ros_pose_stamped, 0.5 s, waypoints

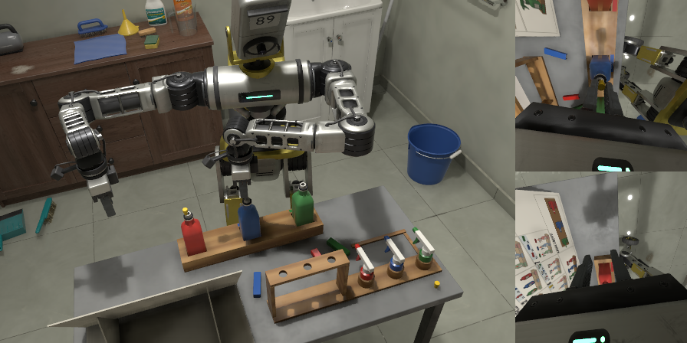R 370 -410 282, 1 0 -100, -94 -34 -1, 34. L 290 -65 220, 0 0 -100, -100 0 0, 13. Base. Camera 1196 -18 1101, -74 0 -67, 5 100 -6
right_pose: {position: {x: 0.3697, y: -0.4103, z: 0.2816}, orientation: {x: -0.819, y: 0.574, z: -0.002, w: 0.002}}
right_gripper: {position: 0.0341}
left_pose: {position: {x: 0.2903, y: -0.0650, z: 0.2200}, orientation: {x: 0.708, y: -0.706, z: 0.000, w: 0.001}}
left_gripper: {position: 0.0131}
base: {forward: 0.0000, left: 0.0000, turn_left: 0.000}

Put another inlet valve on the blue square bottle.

right_pose: {position: {x: 0.3693, y: -0.4111, z: 0.2816}, orientation: {x: -0.819, y: 0.574, z: -0.004, w: 0.003}}
left_pose: {position: {x: 0.2906, y: -0.0590, z: 0.2180}, orientation: {x: 0.708, y: -0.706, z: 0.000, w: 0.001}}
left_gripper: {position: 0.0101}
